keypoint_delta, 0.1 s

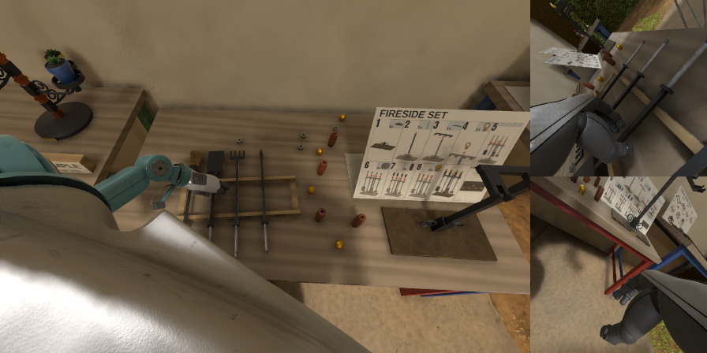R 359 685 -285, 0 100 0, 55 1 84, 50, tips 15 14 125, 21 80 125, 4 79 125. L -170 641 323, -1 98 18, -100 0 -6, 28, tips 15 -25 124, 21 -68 126, 4 -68 125. Base. Head 33 59. Camera 1296, 0 85 52, 100 0 0

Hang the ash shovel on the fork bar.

R500500500498500496502500504t500500500i500500500m500500500 L500500500509500500491500499t500496500i501505500m500504500
